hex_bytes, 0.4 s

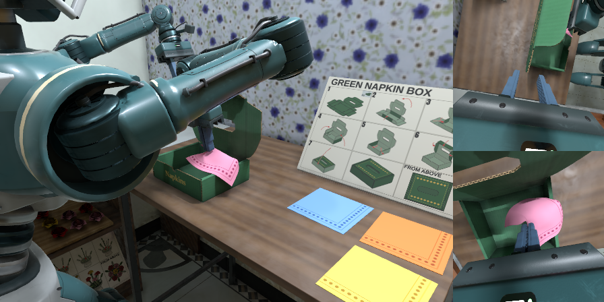R -52 307 819, 15 98 14, 71 -1 -70, 2. L -133 169 1029, 32 90 -31, -71 1 -71, 37. Base. Camera 421, 0 37 93, 100 1 0

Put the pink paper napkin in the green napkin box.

76C560A8A80280A7F4F7F800800800800800800AA4800800800
